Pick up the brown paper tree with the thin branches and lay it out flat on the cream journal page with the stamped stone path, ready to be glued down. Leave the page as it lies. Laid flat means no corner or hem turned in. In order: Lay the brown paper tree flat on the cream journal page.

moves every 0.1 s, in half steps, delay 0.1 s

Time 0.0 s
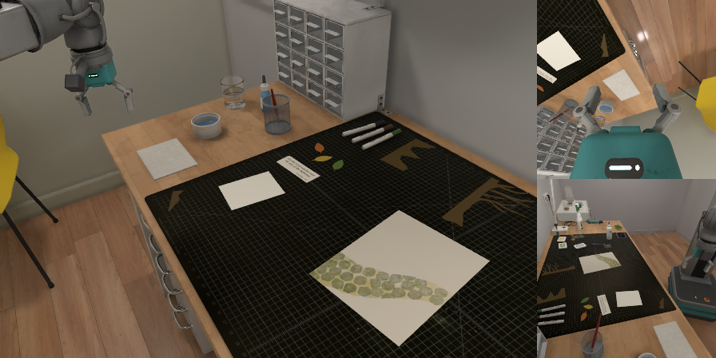C536 R415591435500600500400500496070e404542413

hold
R500502500
R500512500e500512500
R500524500e500524500
R500536500e500536500
R500546500e500542500
R500556500e500544500
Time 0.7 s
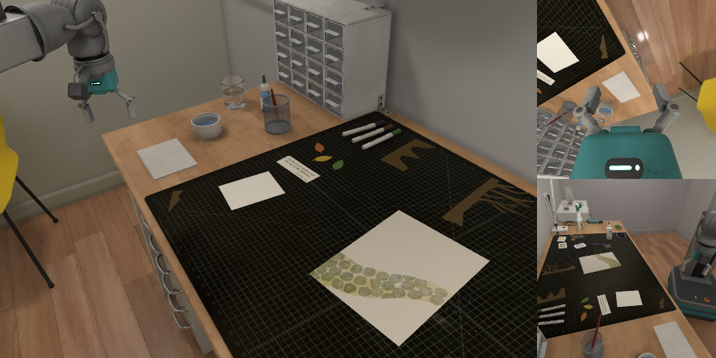C536 R415597435500600500400500496070e404550413

R500558500e500544500
R500556500e500544500
R500558500e500544500
R500556500e500544500
R500558500e500544500
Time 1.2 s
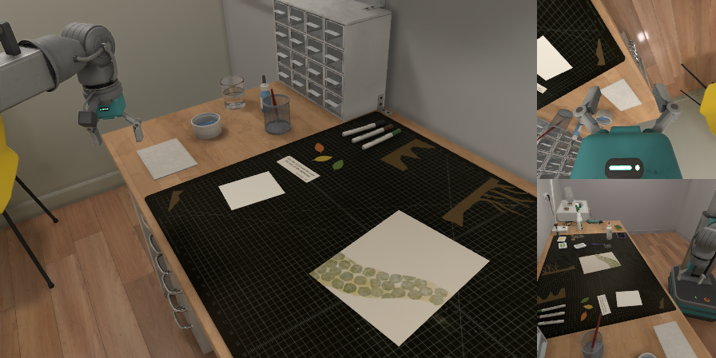C536 R415610435500600500400500496070e404562413

R500556500e500544500
R500558500e500544500
R500556500e500544500
R500556500e500544500
R500554500e500544500
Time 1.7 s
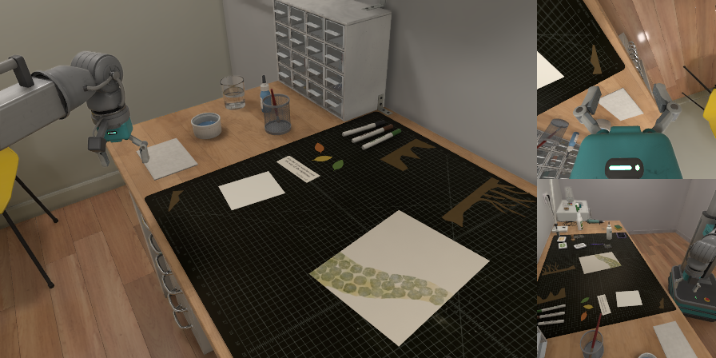C536 R415621435500600500400500496070e404572413

R500556500e500544500
R500552500e500544500
R500542500e500542500
R500528500e500528500
hold
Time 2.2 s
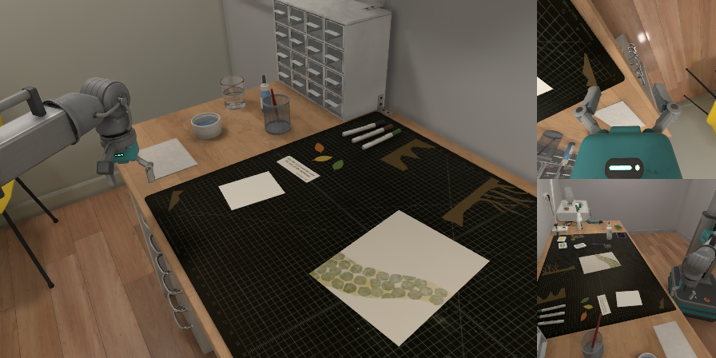C536 R415634435500600500400500496070e404586413

hold
hold
hold
R523500495498494500460
R549500492498486500460
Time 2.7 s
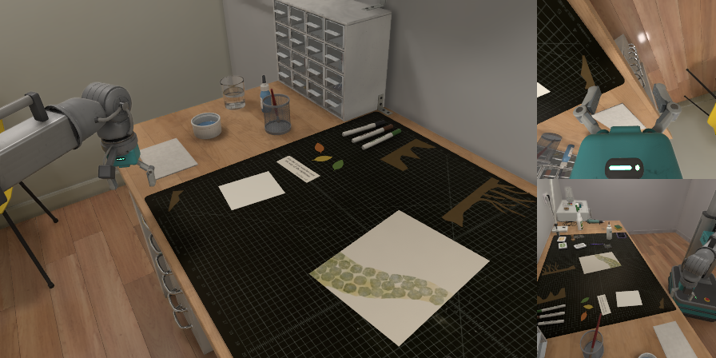C536 R417635435500600499400500494070e405586413

R576500488496480499460
R595500484494474499460
R605500484494470499460
R605500484494470499465
R605500484494472497500
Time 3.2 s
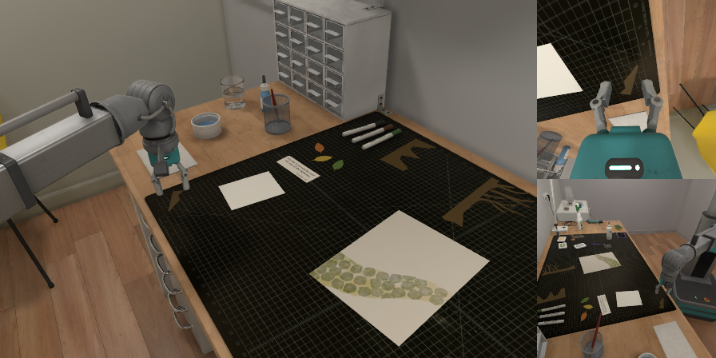C536 R442635431501600495404499471033e428586413

R605500484494472497500
R603498483493470495500
R605498484495470495500
R605498484495472495500
R605498484494472497500
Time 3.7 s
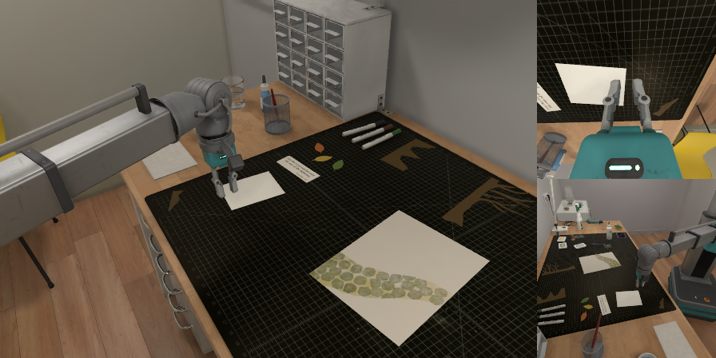C536 R472635427506599491416500446016e452586412

R603498483495470495500
R605498484495470495500
R605498484495472495500
R605498484497472496500
R603498483497470494500
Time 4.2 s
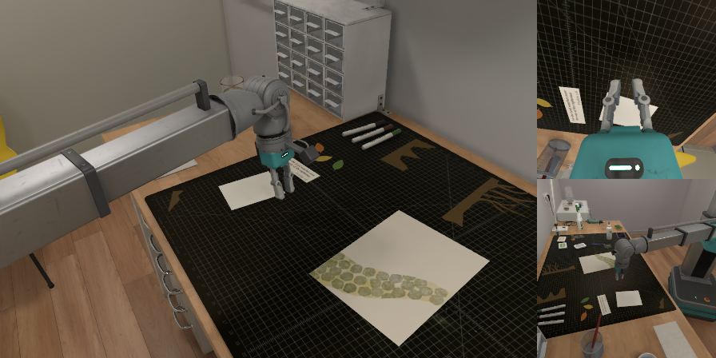C536 R501634423512599489434499425016e476586411

R605496484497470494500
R605496486497472494500
R605498484497472494500
R603498485497470494500
R605498484497472494500
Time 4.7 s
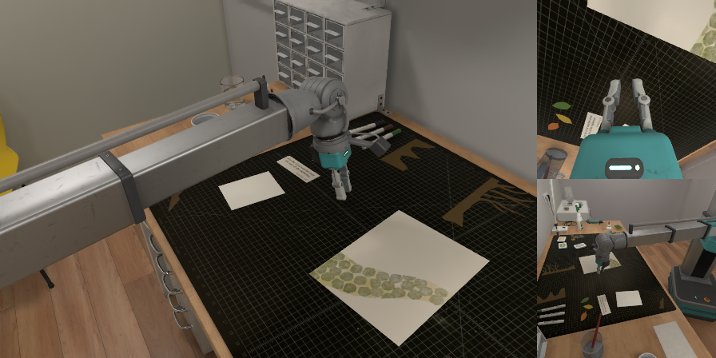C536 R527634419520598490455500411016e495586408

R605496484497472494500
R605496484499470494500
R603496485499470494500
R605496484499472494500
R605496486499472494500
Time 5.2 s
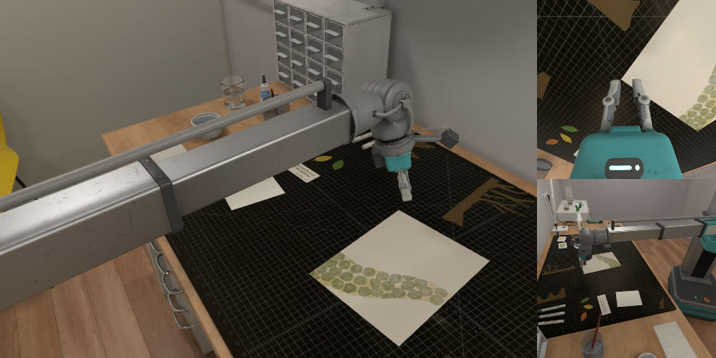C536 R558633414528596495484500401016e524586402

R601496485499472494500
R580496488501476494500
R558496489501484496500
R529496496500492498500
R510498499
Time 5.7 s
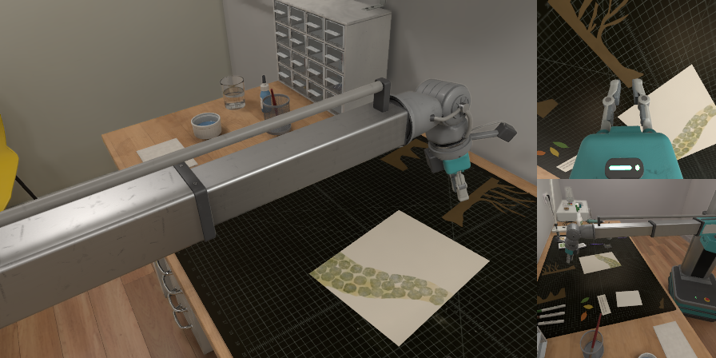C536 R578632412532595501502500400016e541586398

hold
hold
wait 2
R500504500
R500518500e500518500
R500536500e500534500
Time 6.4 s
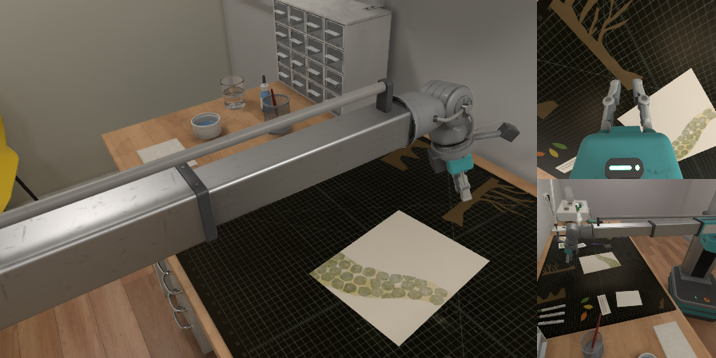C536 R578634412532595501502500400016e541588398

R500548500e500544500
R500548500e500546500
R500540500e498542500
R500526500e498526500
hold
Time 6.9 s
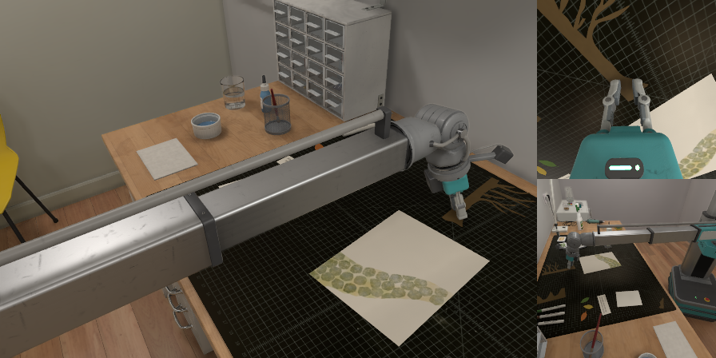C536 R578645412532595501502500400017e541598398

hold
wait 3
R500502500
R500504500
hold
hold
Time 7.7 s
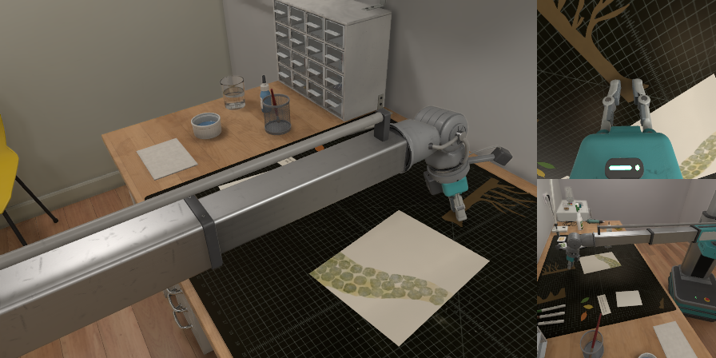C536 R578645412532595501502500400016e541599398

hold
R491504505500508500500
R478504511500516500500
R462504527500524502500
R454504540500532502500
R455504555500534502500
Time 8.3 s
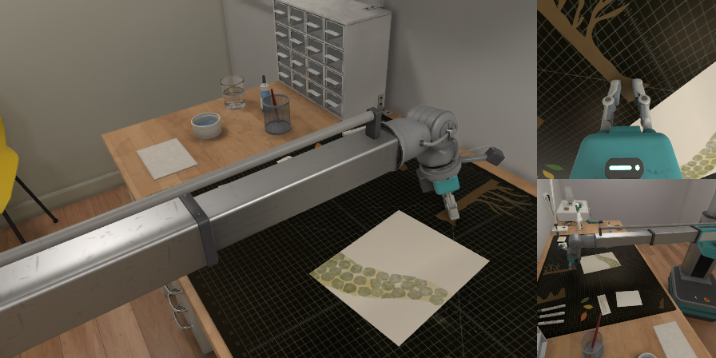C536 R574645414533595497491500400017e537599401

R458504561500534502497
R461504566500532500508
R461504566502530500490
R455504563502528502510
R450504558500528502500
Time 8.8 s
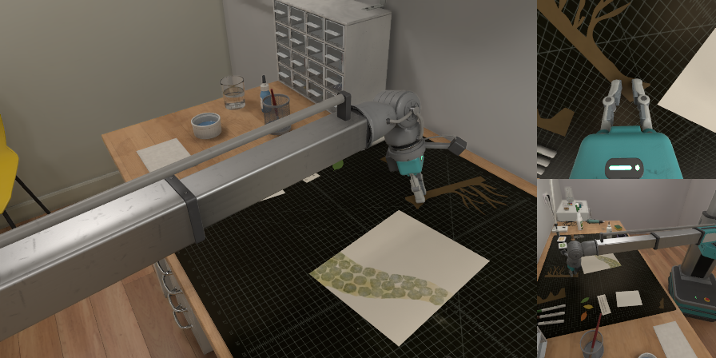C536 R563645428531594487462500408016e528599419

R443504553500526502500
R439502547502524502495
R436502542502522500490
R437502536502522500500
R433502534502520500500
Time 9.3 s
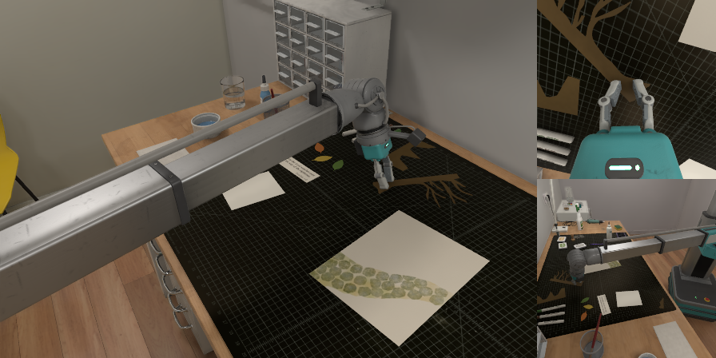C536 R548645440526594481442500419021e517599433

R433502534500518502500
R429504531500518502500
R432504527502518502500
R443504521502514502500
R457504517500510502500
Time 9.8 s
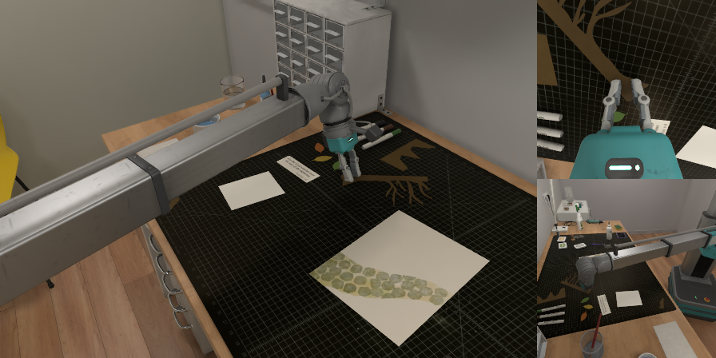C536 R529645448523594476427501431015e500599442

R474504511
hold
hold
hold
R496498503
R496486503e500482500
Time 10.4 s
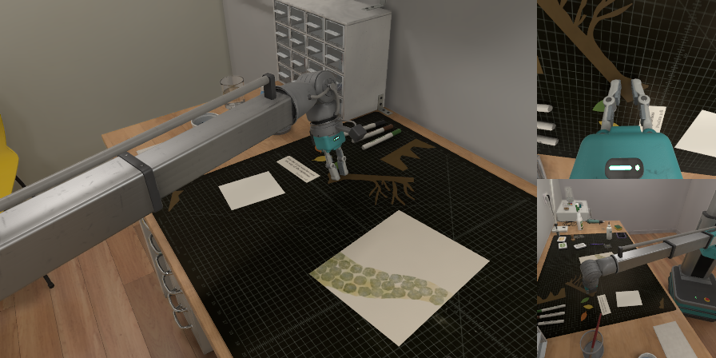C536 R525645449522594475425500434015e497599443

R498468502e500468500
R500458500e502458500
R500462500e502462500
R500476500e502476498
hold
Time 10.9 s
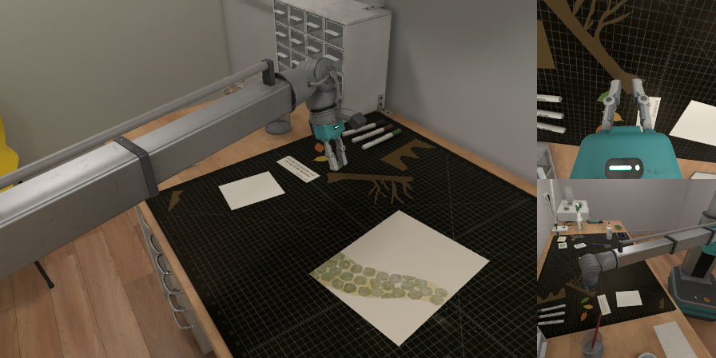C536 R525636450521595476425500434015e497590443

hold
hold
hold
R503500492502506502500
R508502485504514503500
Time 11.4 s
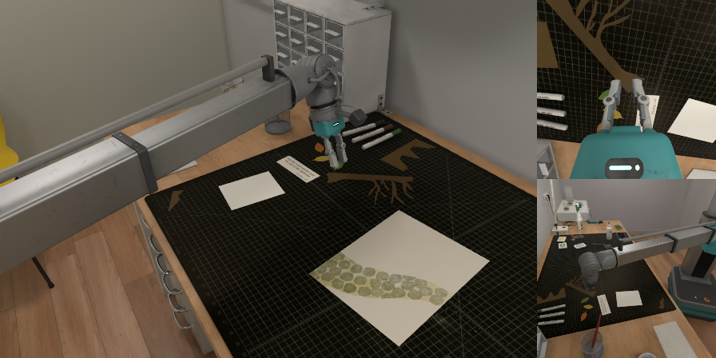C536 R525636449520595476424500435015e498590443

R513504478507522505500
R516504474509528505500
R518504470509530505500
R518504472509530505500
R518504470509530505500
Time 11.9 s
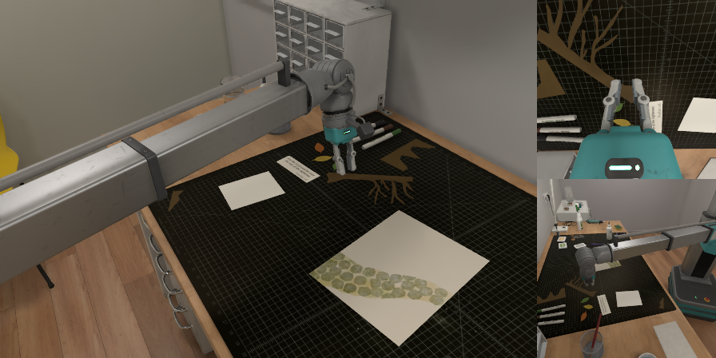C536 R530638442510597479410500456015e506590435

R518502470509530505500
R518502472510530503500
R518504470510530503500
R516504470512530502500
R518502470512530502500
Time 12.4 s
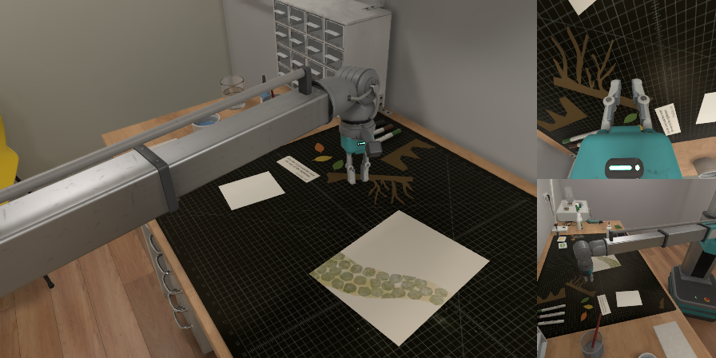C536 R534639434502599487401500483015e514590424

R518500470510530501500
R518500472510530501500
R518500472510530499500
R518500472510530499500
R515500478508524499500
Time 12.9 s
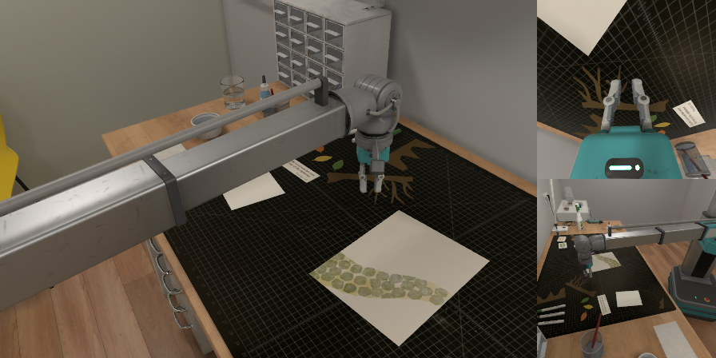C536 R539639427499600496400500509015e519590415

R510500483506516499500
R505500491504508499500
hold
hold
hold
R500510500e500510502
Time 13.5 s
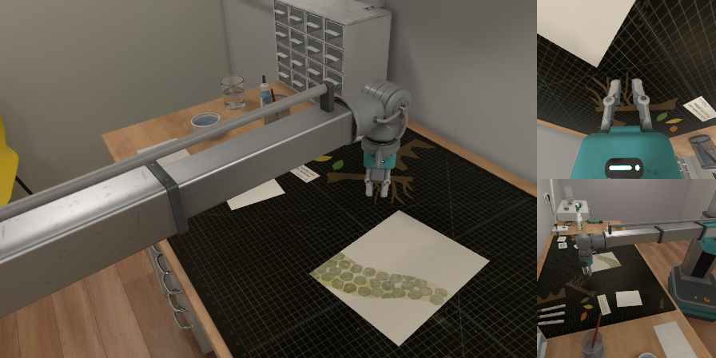C536 R541639424500600500402500520015e521590409

R500524500e500524502
R500532500e500532502
R500528500e500528502
R500514500
hold
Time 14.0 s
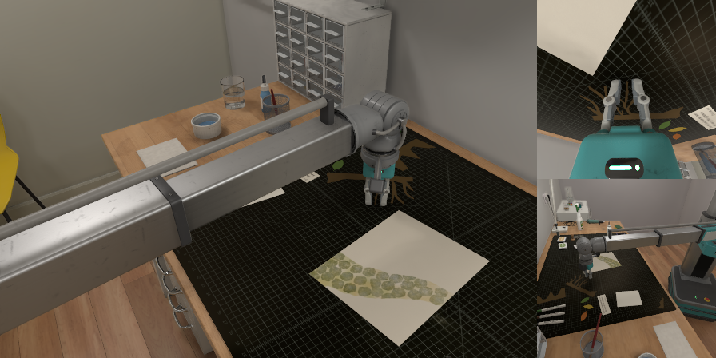C536 R541645424500600500402500520015e521596409

hold
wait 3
R500502500
hold
hold
hold
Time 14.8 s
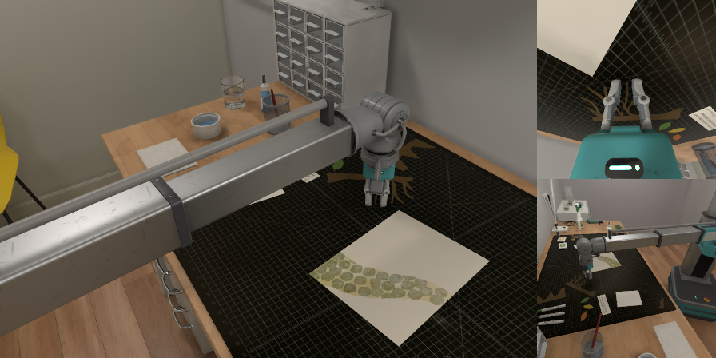C536 R541645424500600500402500520015e521596409

hold
R500502500
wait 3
R500502500500500500492
R500502500500500500492
R500502500500500500492
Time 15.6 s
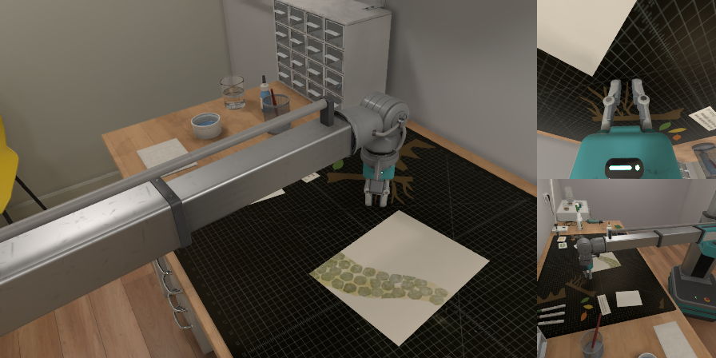C536 R541645424500600500402500520013e521597409

R500502500500500500487
hold
hold
R502502500
hold
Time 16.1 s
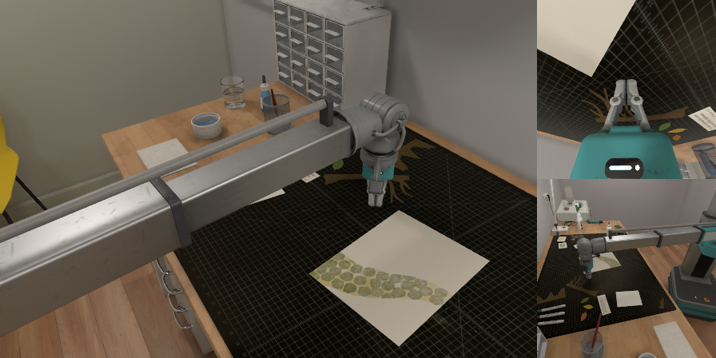C536 R541645424500600500402500520001e521597409

hold
hold
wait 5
R502496500
R502484500e500482500
R500466500e500468500
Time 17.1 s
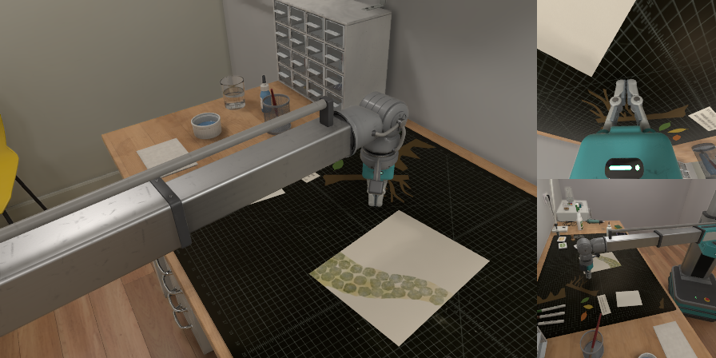C536 R541645424500600500402500520001e521596409

R500452500e500458500
R500442500e500456500
R500442500e500456500
R500442500e500456500
R500442500e500456500
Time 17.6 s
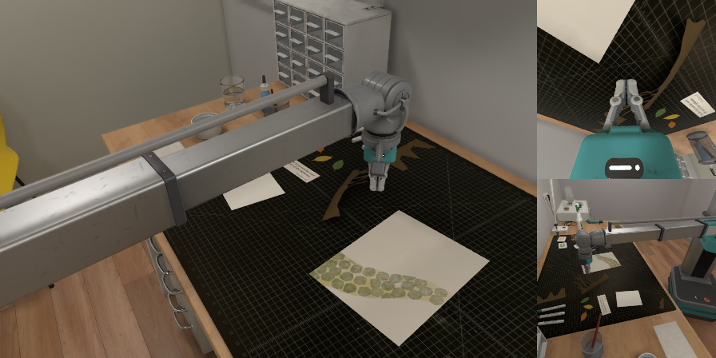C536 R541634424500600500402500520001e521585409

R500448500e500456500
R500460500e500460500
hold
hold
hold
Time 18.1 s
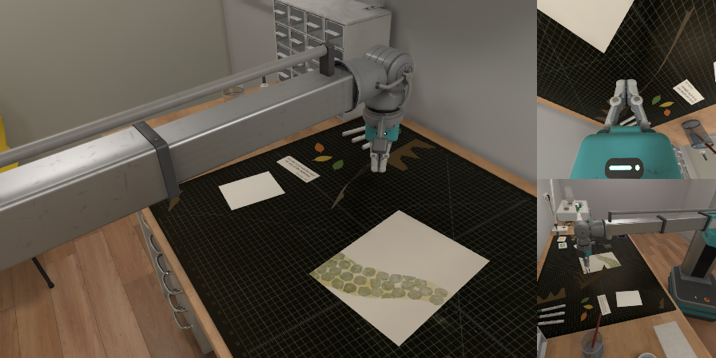C536 R541624424500600500402500520001e521575409

hold
hold
hold
hold
hold
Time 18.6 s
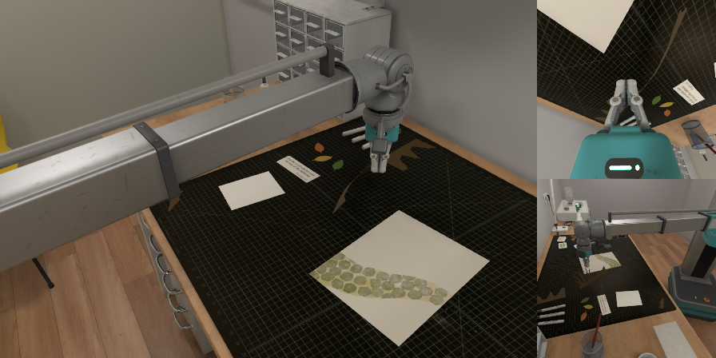C536 R541624424500600500402500520001e521575409

hold
hold
hold
hold
hold
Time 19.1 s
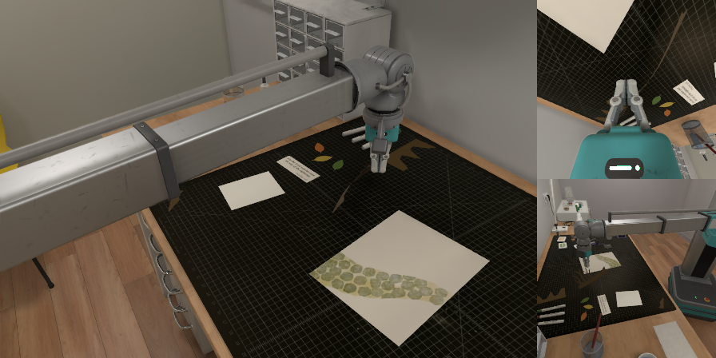C536 R541624424500600500402500520001e521575409

hold
hold
hold
hold
hold
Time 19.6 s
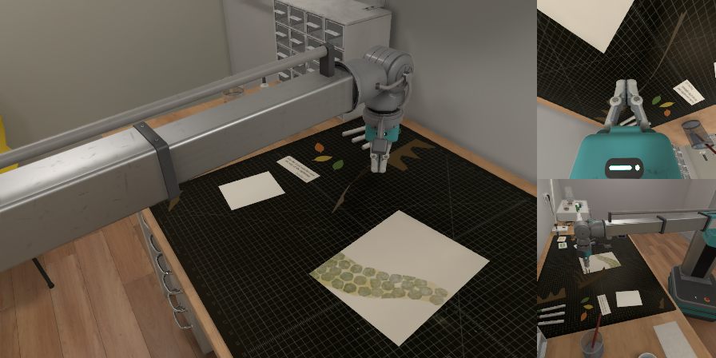C536 R541624424500600500402500520001e521575409

hold
hold
hold
hold
hold
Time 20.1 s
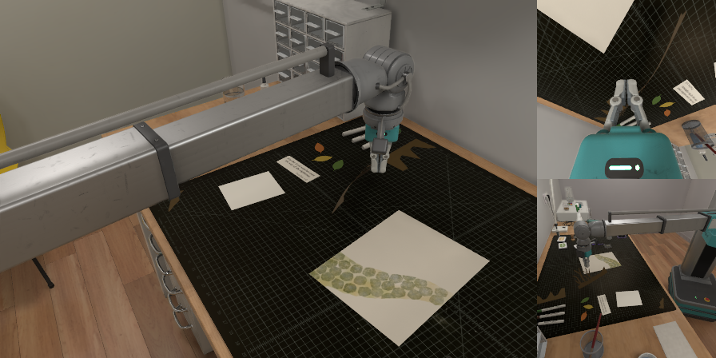C536 R541624424500600500402500520001e521575409

hold
hold
hold
hold
hold
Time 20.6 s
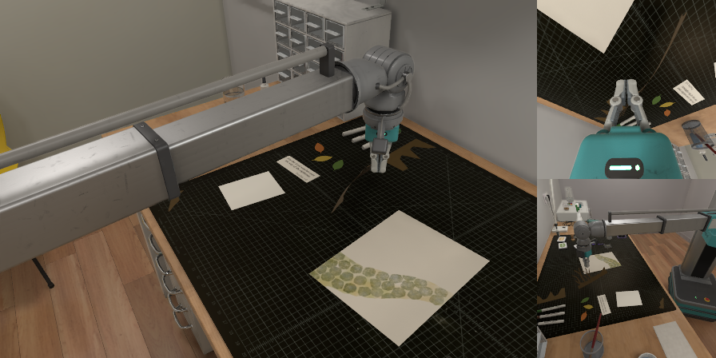C536 R541624424500600500402500520001e521575409

hold
hold
hold
R500492500e500492500
R500476500e500476500
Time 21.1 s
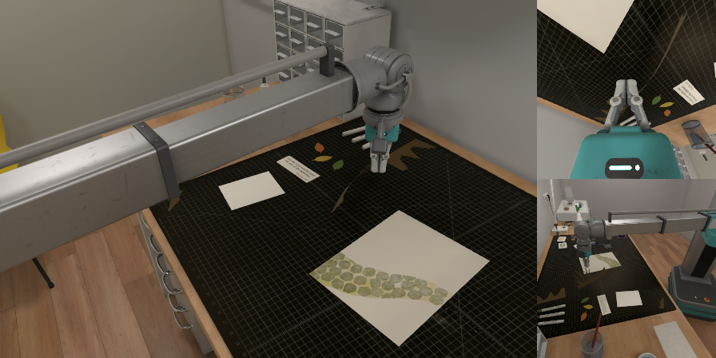C536 R541624424500600500402500520001e521575409

R500462500e500464500
R500460500e500460500
R500468500e500470500
hold
hold
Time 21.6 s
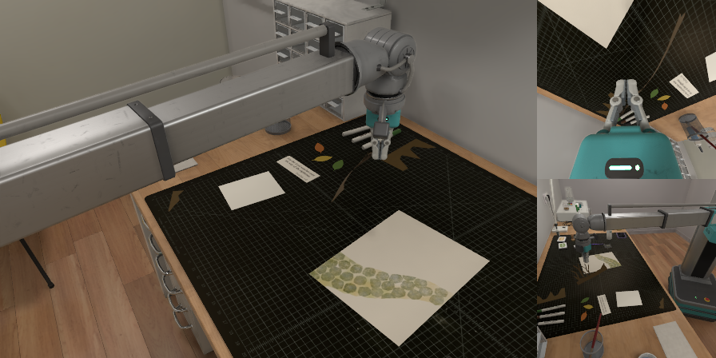C536 R541616424500600500402500520001e521567409

hold
hold
hold
hold
hold
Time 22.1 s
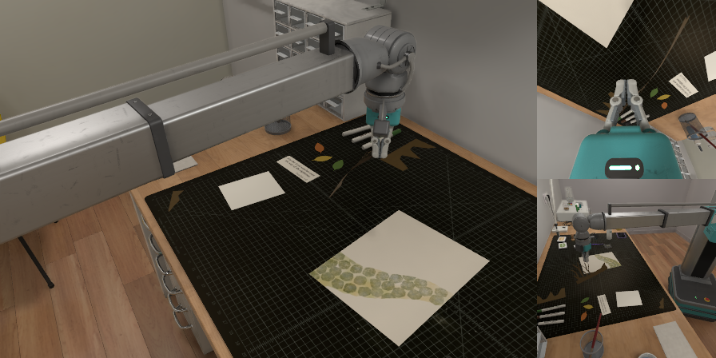C536 R541616424500600500402500520001e521567409

hold
hold
R497498496494496501500
R495498491488490502500
R494498487481484504500
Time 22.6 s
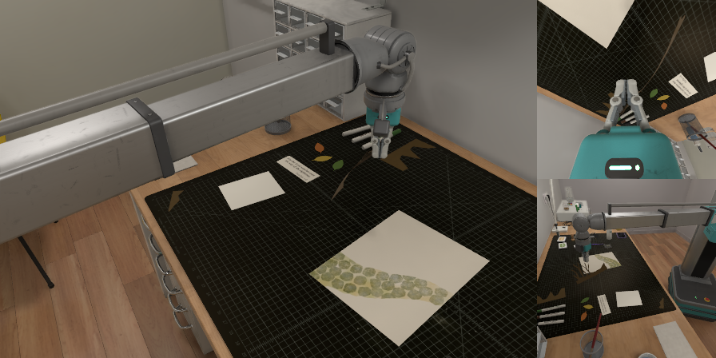C536 R541616424499600497402500517001e521567410

R492496483477480503500
R492494481473478503500
R492492481474478501500
R492490483474478501500
R490488483474478499500
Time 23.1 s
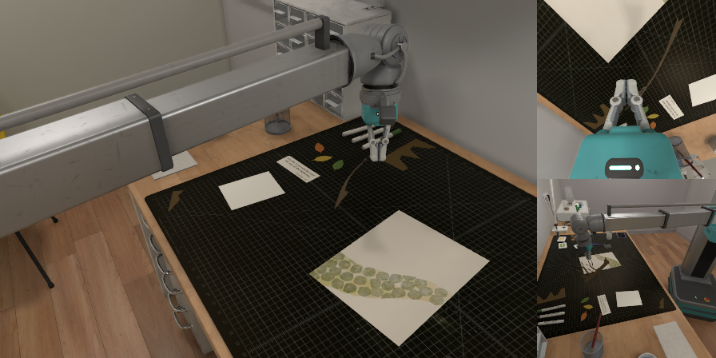C536 R539614419500597475400500498001e518567416

R490486483474478497500
R492482481472478496500
R492480481472478496500
R492478483474478495500
R492476485475478493500
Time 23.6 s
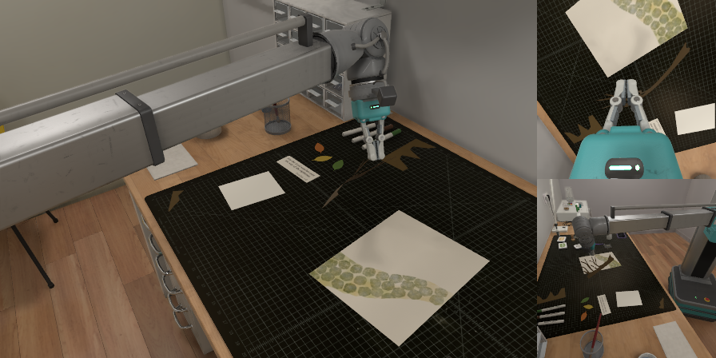C536 R536610414511588453403500477001e511567421

R492474483475478493500
R494472483475478493500
R494472483477478491500
R494476487481482491500
R495482491487488494500
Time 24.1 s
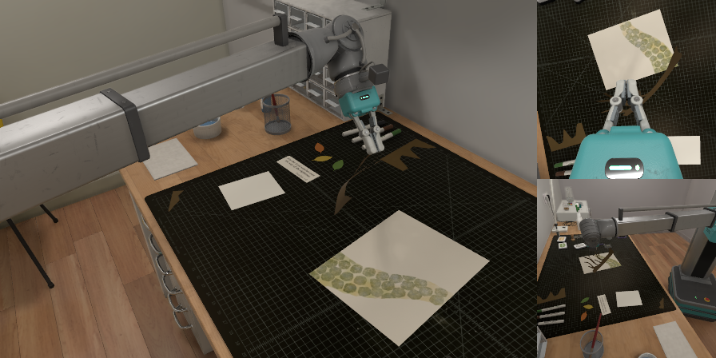C536 R535604410527575439409500459001e503567423

R499490496492494497500
hold
hold
hold
hold
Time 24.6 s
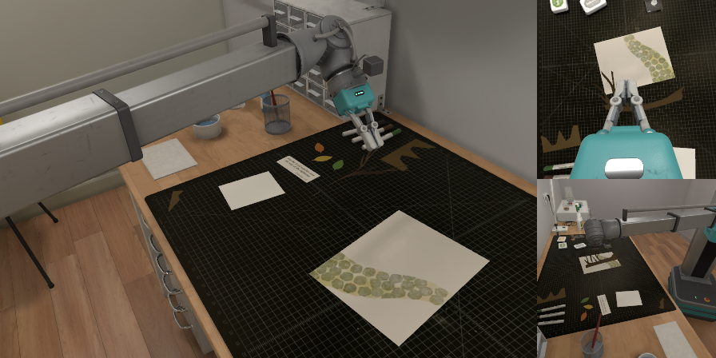C536 R534601408532570436411499454001e500567423

hold
hold
hold
hold
hold
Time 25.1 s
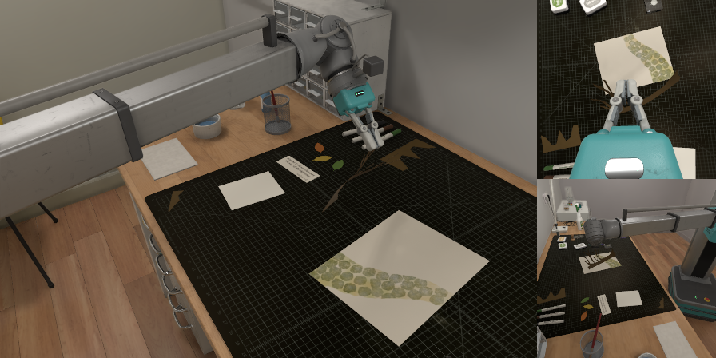C536 R534601408532570436411499454001e500567423

hold
hold
hold
hold
hold
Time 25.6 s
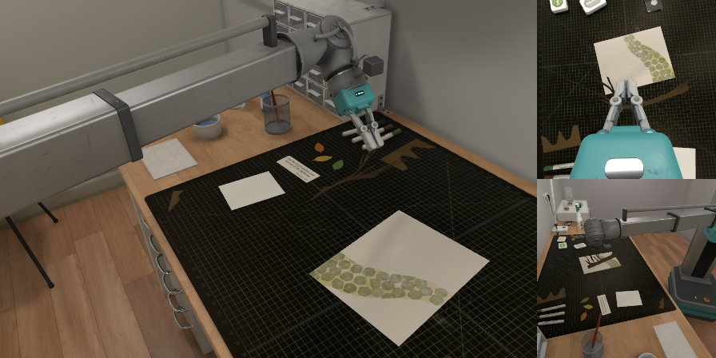C536 R534601408532570436411499454001e500567423

hold
hold
hold
hold
hold
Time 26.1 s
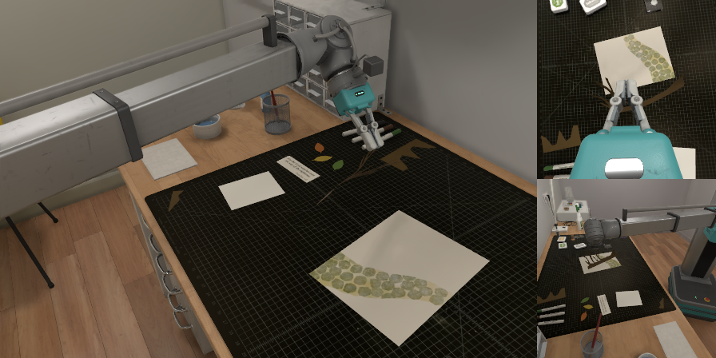C536 R534601408532570436411499454001e500567423

hold
hold
hold
hold
hold
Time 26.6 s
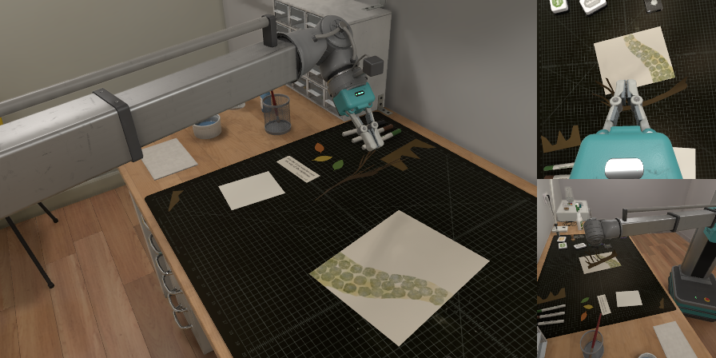C536 R534601408532570436411499454001e500567423

hold
hold
hold
hold
hold
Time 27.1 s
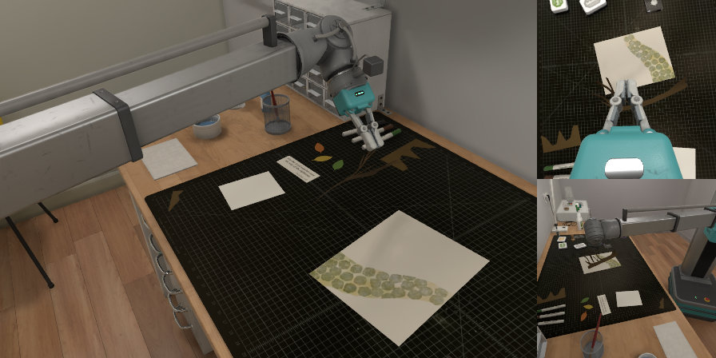C536 R534601408532570436411499454001e500567423

hold
hold
hold
hold
hold
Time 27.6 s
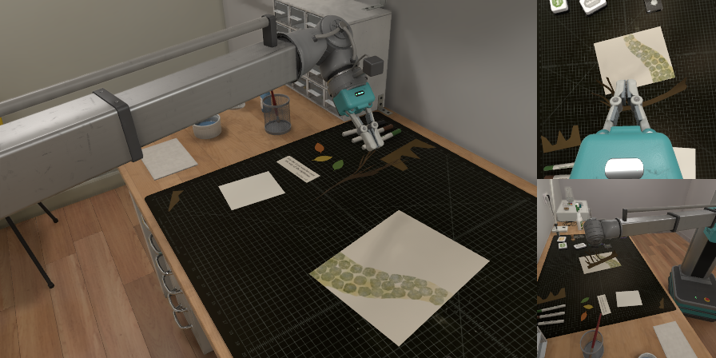C536 R534601408532570436411499454001e500567423

hold
hold
hold
hold
hold
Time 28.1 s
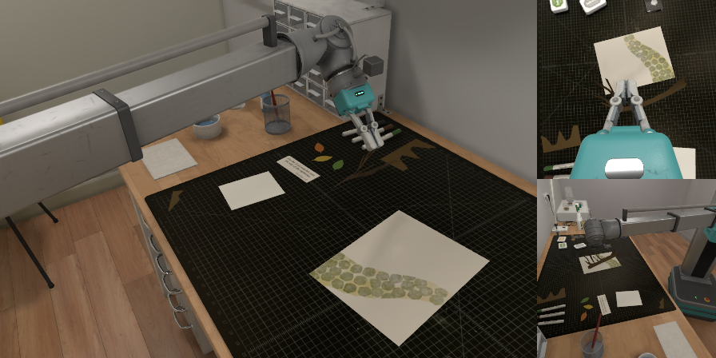C536 R534601408532570436411499454001e500567423

hold
hold
hold
hold
hold
